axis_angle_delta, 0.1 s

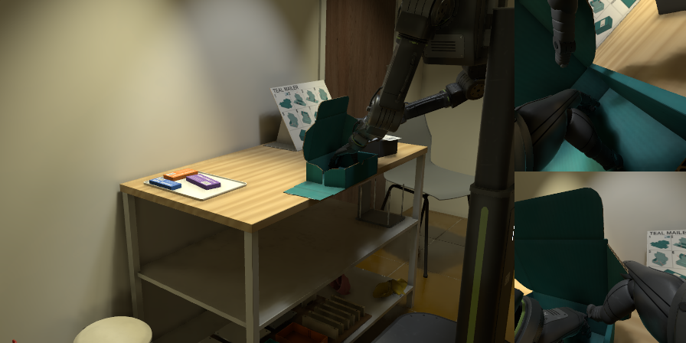R 457 -82 928, 22 73 -65, 95 0 32, 37, tips 13 20 104, 17 70 105, 3 69 105, -11 67 102, -23 67 92. L 428 -39 813, 3 0 -100, -99 15 -3, 81, tips 12 8 103, 18 -89 104, 3 -89 105, -10 -90 102, -24 -88 86. Base. Camera -521 1587 1339, 62 -73 -27, -76 -64 -1

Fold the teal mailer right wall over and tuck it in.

right position: -2.3 -1.2 -0.4; rotation: -0.25 0.54 0.80 6.9; gripper: 2.5; thumb: 0.0 0.4 -0.1; index: 0.0 -0.6 -0.1; middle: 0.0 -0.4 -0.1; ring: 0.0 -0.2 0.0; little: 0.0 0.0 0.0
left position: -0.2 0.2 -1.0; rotation: 0.05 0.99 -0.14 1.9; gripper: 6.9; thumb: 0.2 -0.2 0.1; index: 0.0 0.0 0.0; middle: 0.3 1.2 0.2; ring: 0.0 -0.1 0.0; little: 0.0 0.0 0.0
base: 0.0 0.0 0.0
